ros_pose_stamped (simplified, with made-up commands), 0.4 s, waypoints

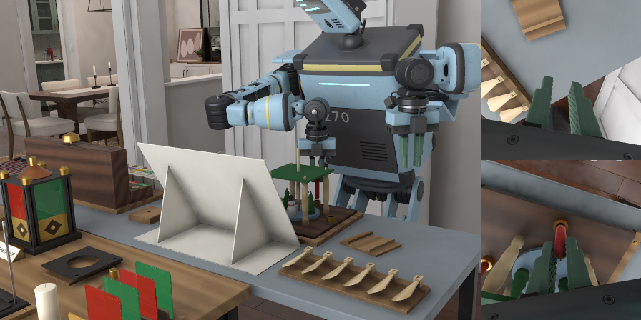R 288 -19 104, 0 0 -100, -50 86 0, 13. L 451 330 232, 0 0 -100, -70 71 0, 20. Base. Camera 1658 788 551, -76 -61 -24, -62 78 -4
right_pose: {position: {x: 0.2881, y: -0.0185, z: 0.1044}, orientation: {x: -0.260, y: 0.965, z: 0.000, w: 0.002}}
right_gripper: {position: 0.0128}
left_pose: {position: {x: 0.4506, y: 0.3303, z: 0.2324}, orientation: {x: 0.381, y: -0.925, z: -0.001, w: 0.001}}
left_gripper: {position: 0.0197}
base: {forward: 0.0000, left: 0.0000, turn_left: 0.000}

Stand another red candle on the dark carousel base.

right_pose: {position: {x: 0.2886, y: -0.0189, z: 0.0932}, orientation: {x: -0.264, y: 0.964, z: -0.001, w: 0.001}}
right_gripper: {position: 0.0000}
base: {forward: -0.0001, left: -0.0001, turn_left: 0.000}
